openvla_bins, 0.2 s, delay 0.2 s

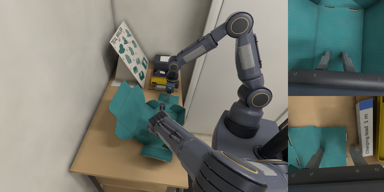R 155 0 949, -1 75 66, 26 -63 73, 70. L 82 175 769, 11 35 93, 97 19 -18, 32. Base. Camera 680, 0 -72 -70

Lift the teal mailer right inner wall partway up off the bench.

128 128 128 128 128 128 163 128 128 128 128 128 128 74 128 128 128
